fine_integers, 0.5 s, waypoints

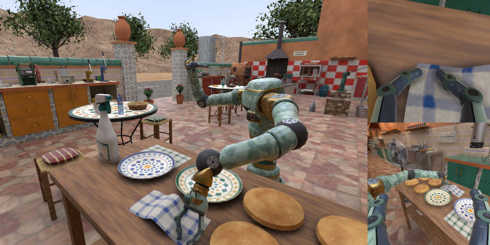R 367 -92 1172, -8 99 -7, 100 8 2, 83, tips 0 -50 96, 0 49 97. L 480 565 810, 39 49 -78, 79 -61 1, 13, tips 0 12 96, 0 -12 97. Camera 509 889 1167, -8 -96 -28, -100 8 0
36693,-9206,117181,-11922,-13114,-11290,8320,0,-4950,9645,0,4899,9687,47977,56477,80994,-24422,-11989,-8654,1290,0,1208,9638,0,-1172,9661

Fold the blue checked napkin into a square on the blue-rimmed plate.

36686,-9103,117201,-11929,-13119,-11288,8320,0,-4950,9645,0,4898,9687,48615,55510,84784,-24421,-11977,-8599,5486,0,3259,9605,0,-3269,9650
